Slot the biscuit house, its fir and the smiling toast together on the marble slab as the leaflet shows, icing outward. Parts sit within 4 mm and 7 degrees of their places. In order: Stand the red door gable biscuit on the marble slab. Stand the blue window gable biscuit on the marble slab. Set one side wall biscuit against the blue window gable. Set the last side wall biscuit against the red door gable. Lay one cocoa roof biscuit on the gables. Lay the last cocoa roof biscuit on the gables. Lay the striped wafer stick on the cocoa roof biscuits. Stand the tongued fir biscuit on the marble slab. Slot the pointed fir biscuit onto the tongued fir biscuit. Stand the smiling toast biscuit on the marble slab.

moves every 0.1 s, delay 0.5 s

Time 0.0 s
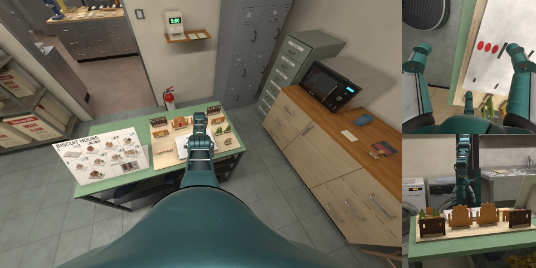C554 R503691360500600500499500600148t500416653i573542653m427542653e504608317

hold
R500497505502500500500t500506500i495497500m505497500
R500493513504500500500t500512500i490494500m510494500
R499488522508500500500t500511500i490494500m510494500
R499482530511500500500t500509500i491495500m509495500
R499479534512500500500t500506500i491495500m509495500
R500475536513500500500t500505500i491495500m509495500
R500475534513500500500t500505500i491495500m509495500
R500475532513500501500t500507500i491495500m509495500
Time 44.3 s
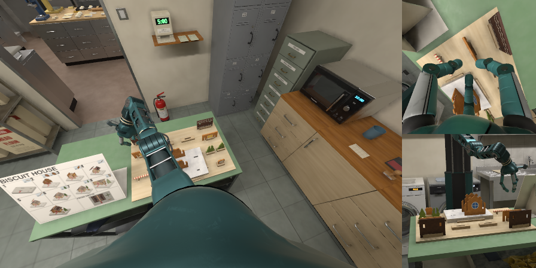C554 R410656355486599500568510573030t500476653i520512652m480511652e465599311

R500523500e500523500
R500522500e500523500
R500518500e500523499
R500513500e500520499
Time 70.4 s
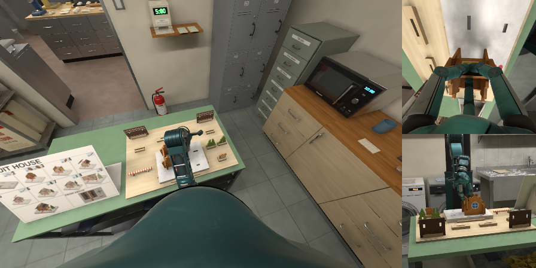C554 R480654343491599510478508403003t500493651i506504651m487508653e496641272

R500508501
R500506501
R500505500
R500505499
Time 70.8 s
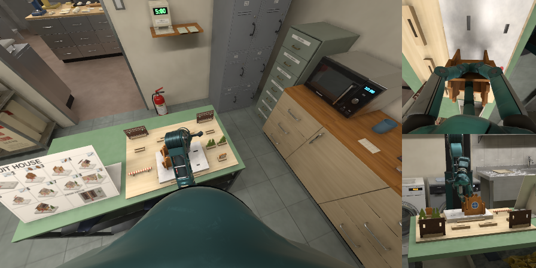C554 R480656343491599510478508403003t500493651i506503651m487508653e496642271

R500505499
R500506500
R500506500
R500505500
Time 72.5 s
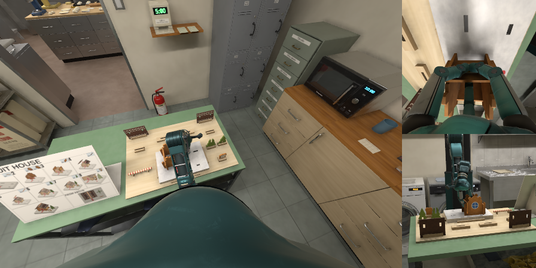C554 R480663343492600503477501403003t500493651i506503651m487508653e496641272

hold
hold
hold
R500501500
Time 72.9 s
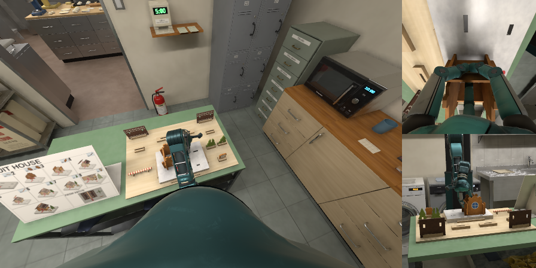C554 R480664344492600500477499403003t500493651i506503651m487508653e496641273

R500503500
R500504500
R500504500
R500504500
R500503500
R500502500
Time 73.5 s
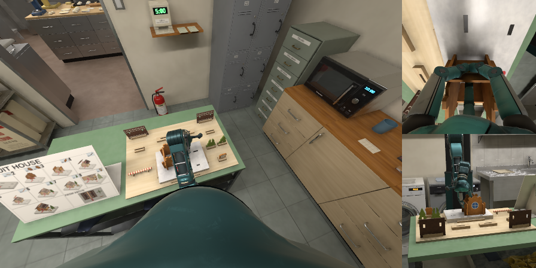C554 R480664344492600500477499403003t500493651i506503651m487508653e496641272

hold
hold
hold
Rt500501498i496498496m509495495
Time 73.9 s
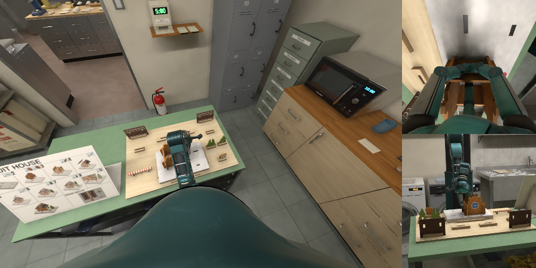C554 R480666344492600500477499403003t500493651i506503651m487508653e497642272

Rt500493500i505503499m501499498
Rt500489501i510506501m497502499
Rt500489502i511506502m497502500
Ri509505502m497502500
R500498500i503502501
R500490500t500499500m499500500
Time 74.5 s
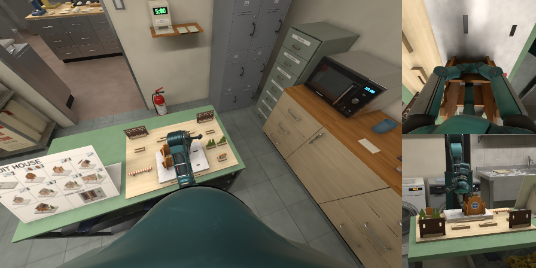C554 R480667344492600500477499403004t500492651i506504651m487508653e497642271

R500481500t500501500
R500475499t500501500
R500472500t500497500i503502500m497502500
R497466502t500496500
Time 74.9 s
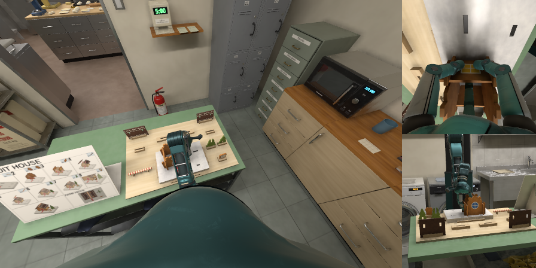C554 R480667344492600500477498403022t500480653i517510652m483510652e497642271

R492460506500498501500
R480462515501495503500
R468468524501493504500
R461474529501491505500
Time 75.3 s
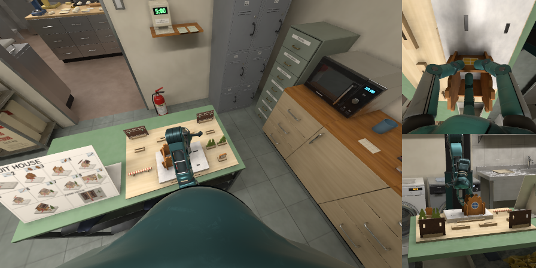C554 R480658343492600501477499403022t500481653i517510653m483510652e496641274

R459479531501490506500
R458486531501490507500
R457492532502490507500
R456499532502490507500
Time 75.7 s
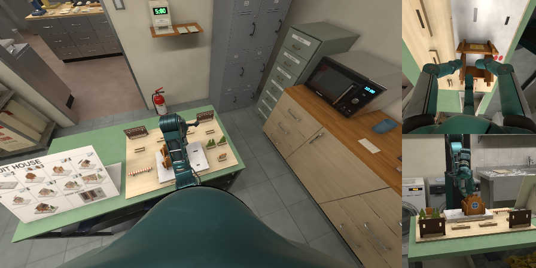C554 R474643348489599502482499402030t500477653i520512653m480512652e492635286

R456505532501490507500
R456511532501490507500
R457516531501490507500
R458522529501491508500
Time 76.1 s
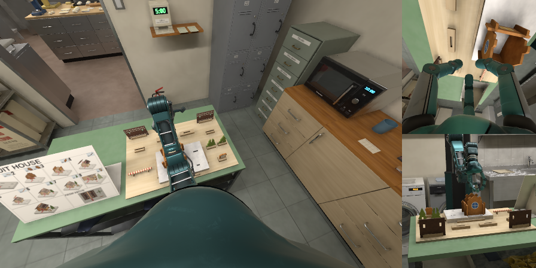C554 R456635361481598500496499400030t500477653i520512653m480512652e484625298

R461526527501492508500
R468528522501494506500
R476529516501496504500
R485526507
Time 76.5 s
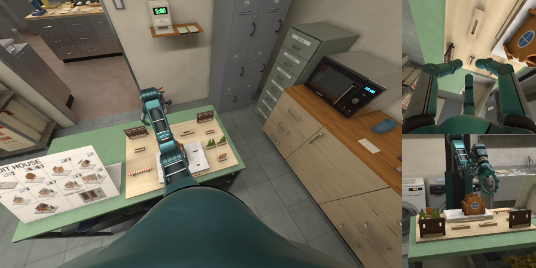C554 R437637375472596497512500401030t500477653i520512653m480512652e479616306

R492519501
R497511499501500501500
hold
hold
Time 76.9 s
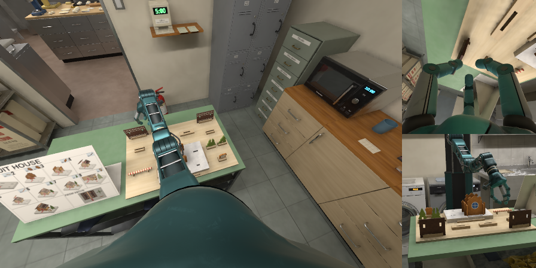C554 R421649386464593492523501403030t500477653i520512653m480512652e473603313

hold
R500502500
R496511500
R493520499
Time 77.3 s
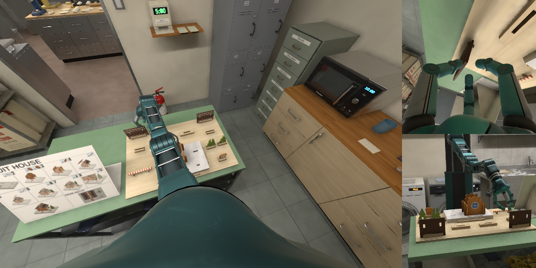C554 R418654386463593493524502403030t500477653i520512653m480512652e472602313

R491521499
R493518499
R496510499
hold
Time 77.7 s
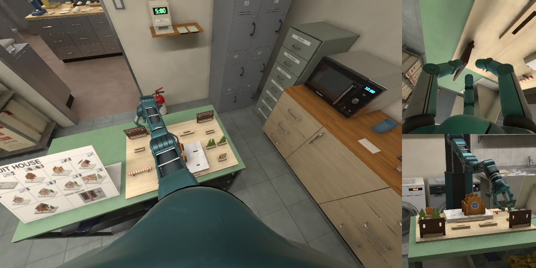C554 R418655386463593493524502403030t500477653i520512653m480512652e472602313

hold
Rt500503500i497498500m502499500
Rt500505500i495497500m504498500
Rt500505500
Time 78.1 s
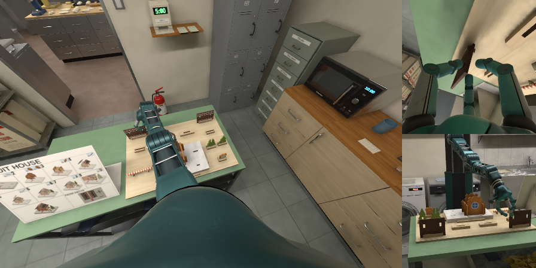C554 R415664385463593493524502403030t500477653i520512653m480512652e470598314

Rt500505500i495497500m504498500
Rt500505500i495497500m504498500
Rt500505500i495497500m504498500
Rt500505500i495497500m504498500
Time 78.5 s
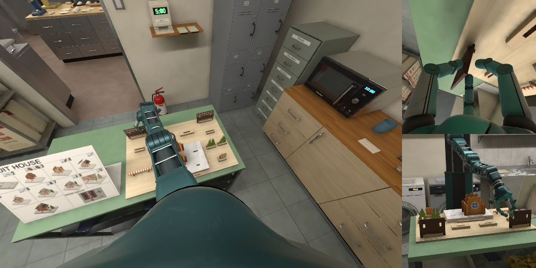C554 R415664385463593493524502403027t500478653i519511653m481511652e470598314

Rt500501500i495497500m504498500
Ri499499499m505497500
R500501500t500500499m505497500
Rm506497499
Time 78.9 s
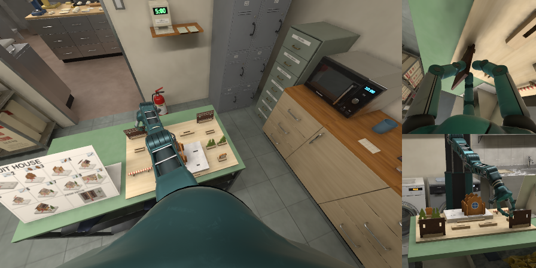C554 R415664385463593493524502403015t500485653i513508653m485509652e470598314

Rm506496499
Rt500503499i498499499m503498498
Rt500507497i494497497m507496496
Rt500510496i490494495m510494493
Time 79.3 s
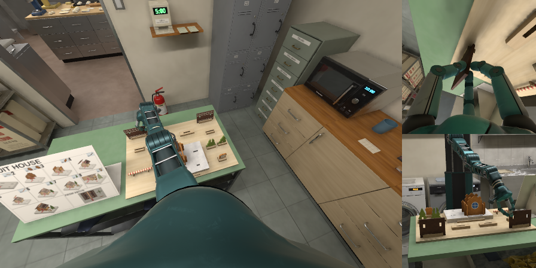C554 R415664385463593493524502403010t500485653i510506653m488507653e470598314

Rt500511495i490494495m512493493
Ri492496496
Rm510494494
Ri494496496m509494494
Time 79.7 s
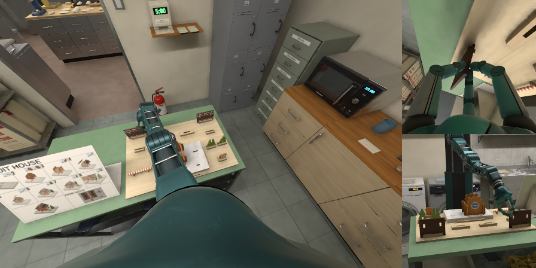C554 R415664385463593493524502403008t500484653i510506652m491505653e470598314

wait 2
R500497500e500500499
R500491500e500493499
R500483500e501488498
R500478499i494496496m508494494e501486498
R501478499m508494495e501485498
R500483500i494496497m508494495e500481500
R500492500i495496497m508494495e499482501
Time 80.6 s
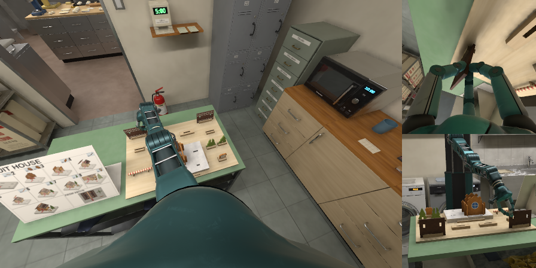C554 R415663385463593493524502403004t500485653i507504651m493504652e470598314

Ri495496497m508493495e500490500
Ri495495497m507493495
Ri495495497m507493495
Ri495495497m507493495
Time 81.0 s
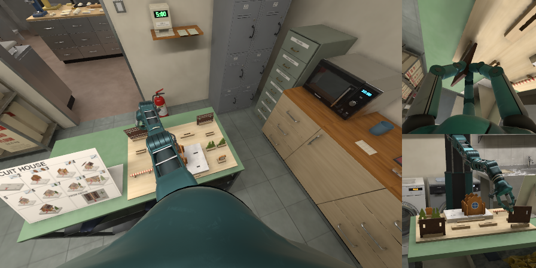C554 R415662385463593493524502403003t500485653i507504651m493504652e470600314

Ri495495497m507493495
R500495500i495495497m507493495e500496499
R500489500i495495497m507493495e500490499
R500486500i495495497m507492495e500486499
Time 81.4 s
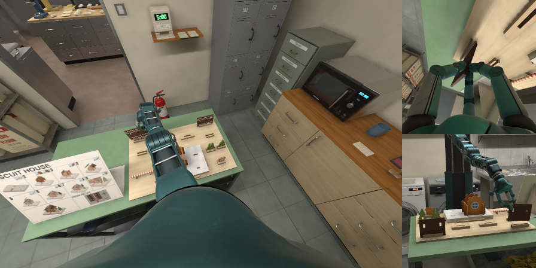C554 R415664385463593493524502403003t500485653i507504651m493504652e470599314

R501490500t500511494i495495496m507492495e500489499
Ri495495496m507492495e500495499
R500499500i495495497m506492495
Ri496495497m506492495
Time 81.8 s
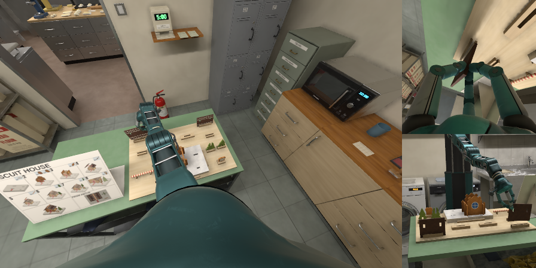C554 R415664385463593493524502403003t500485653i507504651m493504652e470599314

Ri496495497m506492495
Ri496495497m506492495
R503497496499503500500i496495497m506492495
R508492489496508500500t500512495i496495497m506492495
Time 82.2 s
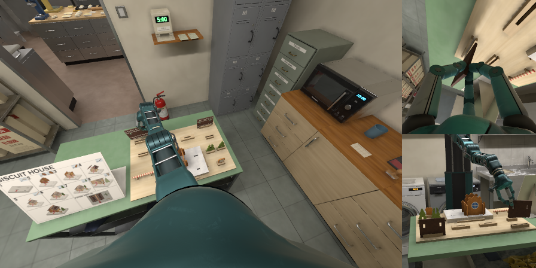C554 R415664385463593493524502403003t500485653i507504651m493504652e470599314

R515488480491514500500i496495497m506492495
R522485471486520501500i496495497m506492495
R528485463483525502500i496495497m506492495
R531485459482528503500t500512494i496495497m506492495
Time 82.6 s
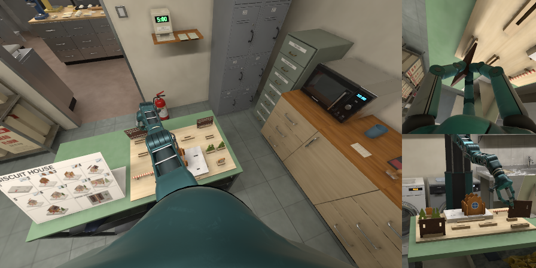C554 R415664385463593493524502403003t500485653i507504651m493504652e470598314

R532487458482529505500i496495497m506492495
R533490458483530507500t500510495i492496495m510494494
R533492458483530509500
R533494459484529512500
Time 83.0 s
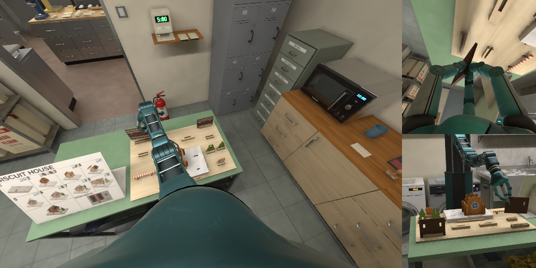C554 R422658375460591489500488401003t500485653i507504651m493504652e475615304

R532497460486529514500
R533499460488529515500
R532501459490529516500
R532502457491529517500
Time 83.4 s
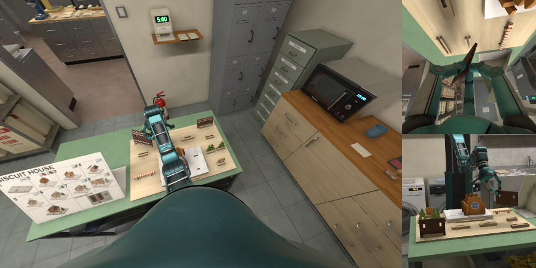C554 R434653360448585488465467412003t500485653i507504651m493504652e482626296

R530505458491526516500
R525510462491519512500
R519515472492512507500
R514517488495506503500
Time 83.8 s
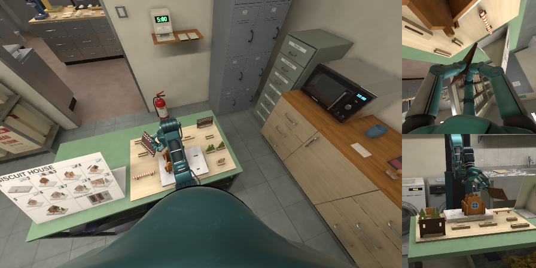C554 R447651343430571500442443442003t500485653i506504650m493504652e493638281

R510514500
R505507503
R502502501
hold
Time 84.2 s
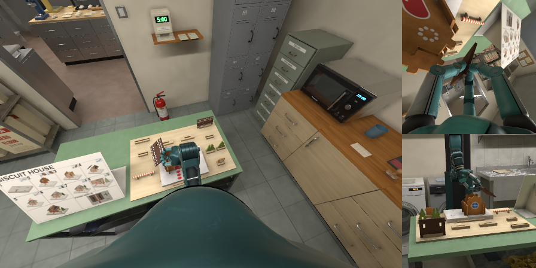C554 R459653326420556521440425473003t500485653i506504650m494504652e502645256

hold
hold
hold
hold
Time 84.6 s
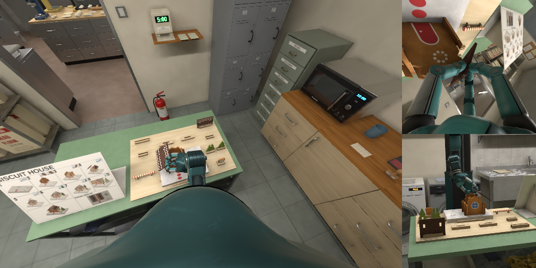C554 R463658323419555523441422479003t500485653i506504650m494504652e504646249

R499499499500501498500
R499498498500503497500
R500499499500502497500
R501502500
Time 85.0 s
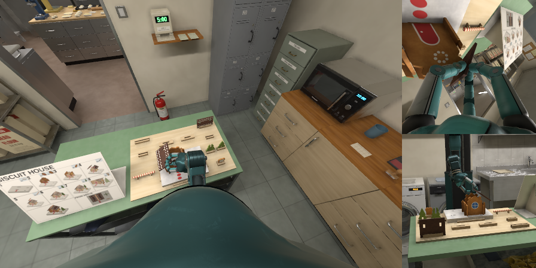C554 R463658323420555523441422479003t500485653i506504650m494504652e504646250

hold
R502502500
hold
hold
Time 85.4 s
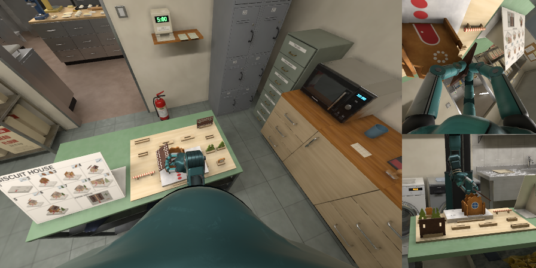C554 R463658323421557524439423481003t500485653i506504650m494504652e504646249

hold
hold
hold
R500500501
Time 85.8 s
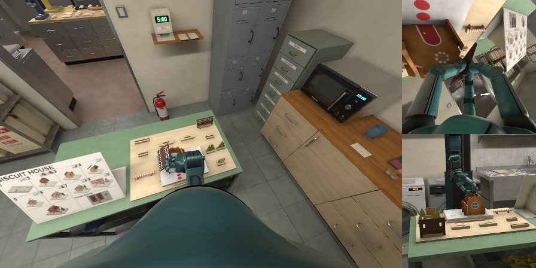C554 R464659323422558524438424481003t500485653i506504650m494504652e504646249

R501501501
R502502501
R503503500
R503504500
R502503501
R501502501
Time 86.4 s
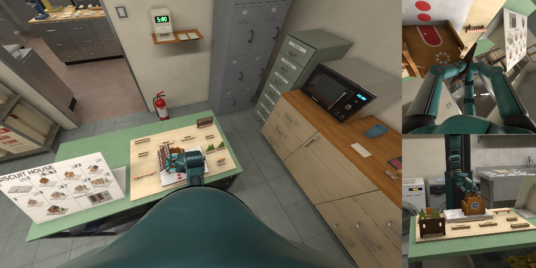C554 R464659323422558524438424481003t500485653i506504650m494504652e504646249

hold
hold
hold
hold
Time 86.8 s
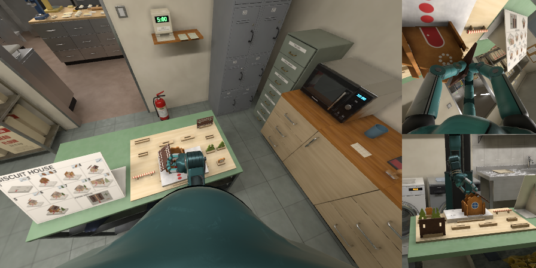C554 R465660323422558524438424481003t500485653i506504650m494504652e504646249

R501500500
R501501500
R502502500
R502502500
R502502501
hold
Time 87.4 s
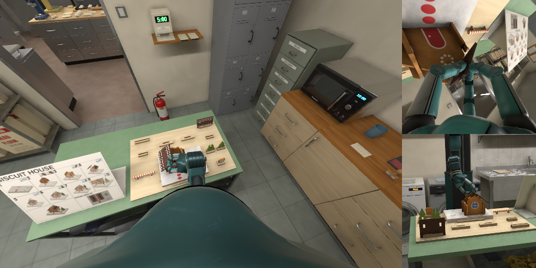C554 R465661323422558524438424481003t500485653i506504650m494504652e504646248

R501501501
R501502500
R501502500
hold
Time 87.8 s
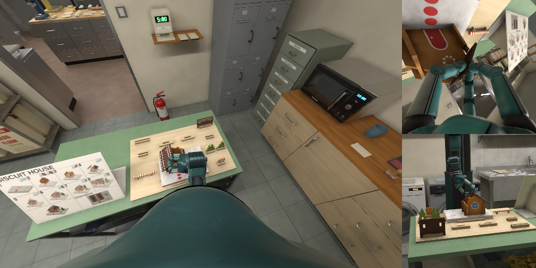C554 R466662323422558524438424481003t500485653i506504650m494504652e504646248

hold
Rt500508497i495496497m507496496
Rt500503499i498499499m502498499
Rt500499500i501500500m499500500
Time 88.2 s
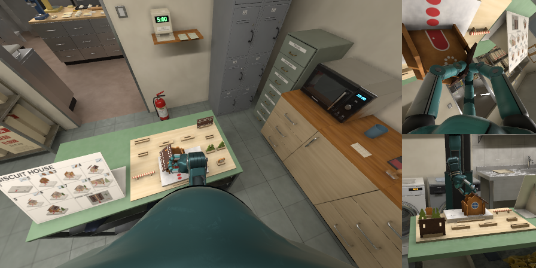C554 R466663324422558524438424481003t500485653i506504650m494504652e504646248

Rt500499500i501501500m499501500
Rt500498500i502501500m498501500
Ri502501500m498501500
Rt500495499i506504500m493504500
Rt500497499i508505501m492505500
Rt500499499
hold
R502499500t500501500i501501501
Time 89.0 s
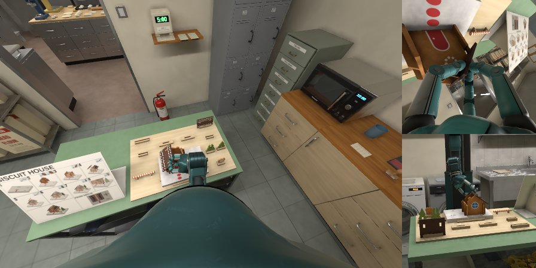C554 R466663324422558524438424481007t500483654i508505651m492505652e504646248

R508494498t500501500
R515488496500501500500
R518483499501505501500
R517481505501510503500t500497500i503502500m497502500
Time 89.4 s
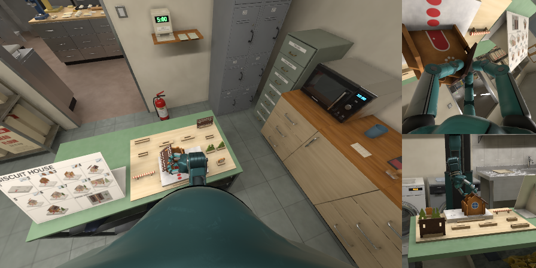C554 R466663324422558524438424481021t500479653i515509651m485509652e504646248

R512483514500520505500t500496500
R506485521499530507500i503502500
R502488523498534508500
R502489522497536509500
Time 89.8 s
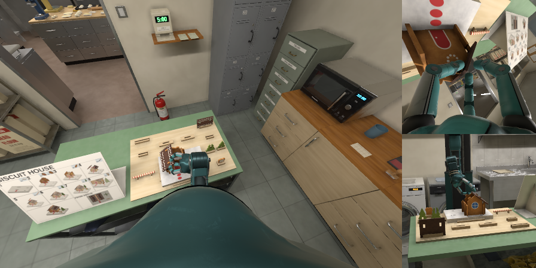C554 R470660323422558525438424481022t500480652i517510652m483510652e504646248

R504491522498536510500
R505492523499536510500
R505492524500536510500
R504492525501536511500
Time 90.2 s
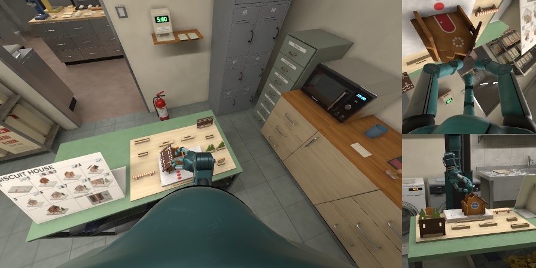C554 R475653329429553546440420499028t500477652i519511652m481511652e504646248

R504492525502535511500
R504492526503535512500
R504493527505535512500
R504493527506535513500
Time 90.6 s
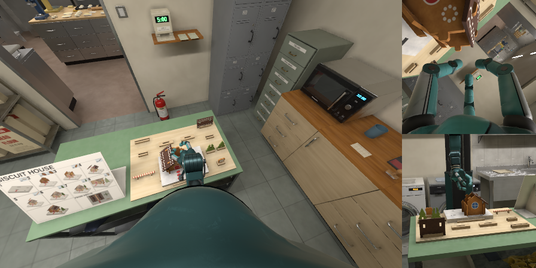C554 R478649339455546576459413529029t500477652i520512652m480511652e504646248

R504493527506534514500
R504493527507534514500
R503494527508533515500
R503494528509533516500
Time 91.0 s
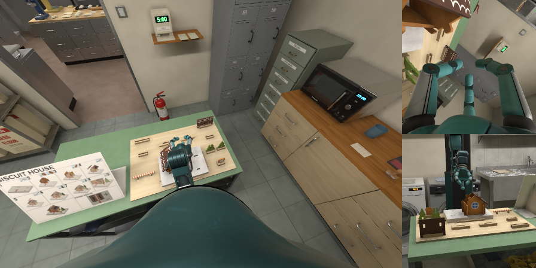C554 R481645351493540591492408539029t500477652i520512652m480511652e501645255

R504495528509532516500
R504495529510531517500
R505495529511530518500
R505496529512530518500
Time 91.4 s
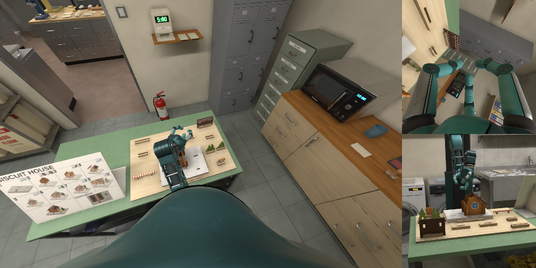C554 R483642362533534588528407525029t500477652i520512652m480511652e494643267

R505497529513529519500
R505497530514528520500
R506497531514527521500
R507498530515525522500
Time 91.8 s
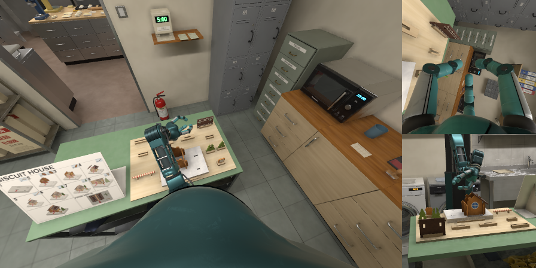C554 R486640374564534569553416493029t500477652i520512652m480511652e486636281

R507499530515524523500
R507500531515523524500
R508500530516522524500
R507502528515520523500
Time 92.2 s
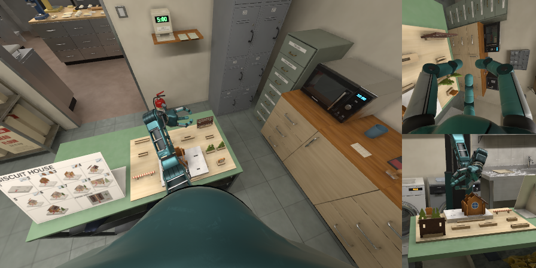C554 R488638386579543545561437452029t500477652i520512652m480511652e480625296

R505503522512515519500
R504503515509509514500
R503503507505504507500
hold
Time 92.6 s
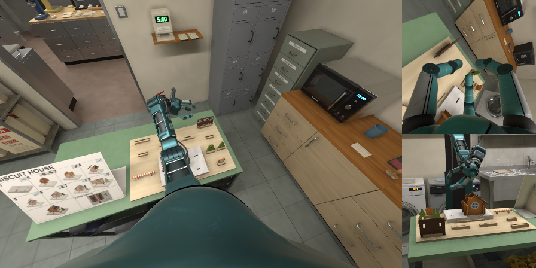C554 R491638399575561527552471420029t500477652i520512652m480511652e480613309

hold
R499500500500500500500
hold
hold
